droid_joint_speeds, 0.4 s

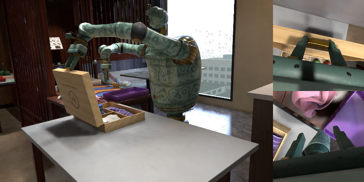R joints 125 72 -114 126 -116 103 -137, 395 -323 178, 0 0 -100, -40 -91 -1, 68. L joints 125 9 -108 59 -119 93 -140, 692 108 331, 51 17 -84, 32 -95 0, 50. Torso joints 284. Base. Camera 806 1317 437, -36 -91 -21, -93 37 -5

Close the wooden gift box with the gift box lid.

[0.00, 0.00, 0.00, 0.00, 0.00, 0.00, 0.00, 0.38, 0.04, 0.01, -0.02, 0.11, -0.02, 0.04, 0.05, 0.57, 0.000, 0.000, 0.000, 0.000]
